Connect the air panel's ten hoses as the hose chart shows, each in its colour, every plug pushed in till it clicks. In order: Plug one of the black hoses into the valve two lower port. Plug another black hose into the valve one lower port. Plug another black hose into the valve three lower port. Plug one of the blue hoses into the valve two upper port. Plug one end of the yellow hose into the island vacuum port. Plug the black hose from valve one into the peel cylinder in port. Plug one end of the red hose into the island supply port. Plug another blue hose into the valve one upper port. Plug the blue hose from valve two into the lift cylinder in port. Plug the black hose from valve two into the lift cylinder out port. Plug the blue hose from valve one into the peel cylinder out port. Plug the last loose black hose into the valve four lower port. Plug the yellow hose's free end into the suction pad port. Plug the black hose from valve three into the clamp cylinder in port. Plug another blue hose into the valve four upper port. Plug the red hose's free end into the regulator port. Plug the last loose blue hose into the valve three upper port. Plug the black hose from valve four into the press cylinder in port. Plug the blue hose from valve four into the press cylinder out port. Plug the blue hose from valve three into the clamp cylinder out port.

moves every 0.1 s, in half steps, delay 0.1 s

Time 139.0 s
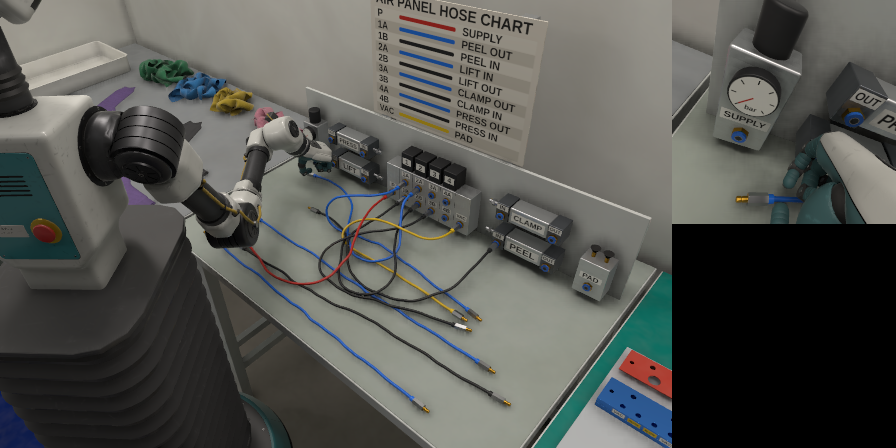C538 R471703567489598518586500551008t518530607i518563608m506544574r490540566l479539560e433670469

R504502502511532503500i499509500
R506504503509532504500t500500499
R507508500507532505500i498508501
R508524498505522504500i498508502
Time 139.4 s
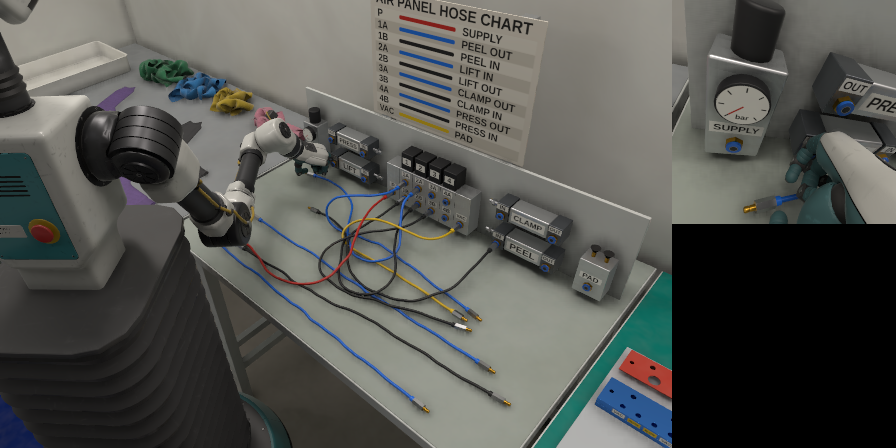C538 R470704569492596528595499532017t517524607i518568606m506544574r490540566l479539560e429670470

R509538495
R508542498
R508538502t500505500i499500502
R508528507i500496500
